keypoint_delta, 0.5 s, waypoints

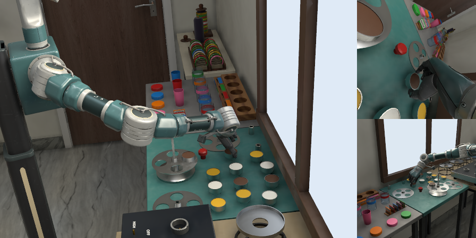R 112 913 1497, 33 94 11, -33 1 94, 33, tips 15 13 124, 15 79 125, 6 44 74, -10 40 66, -22 40 60. Base. Camera 1745, -4 46 89, 100 9 0

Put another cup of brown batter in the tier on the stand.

R500500500494501519507500481t501513499i501486499m500500497r500500497l501500498 B500500500
